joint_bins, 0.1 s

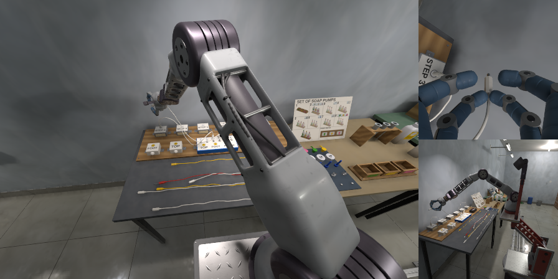R joints -26 54 77 -63 -16 63, 985 435 261, 62 57 -54, 51 24 83, 22, tips 18 -19 131, 18 19 130, -18 8 146, -18 -9 146. Torso joints 517. Base. Head -6 45. Camera 231 182 692, 71 -7 -70, -10 -100 0

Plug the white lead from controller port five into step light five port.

131 127 129 125 139 127 45 128 128 128 128 128 128 128 128 128 128 128 128 128 128 128 128 128 128
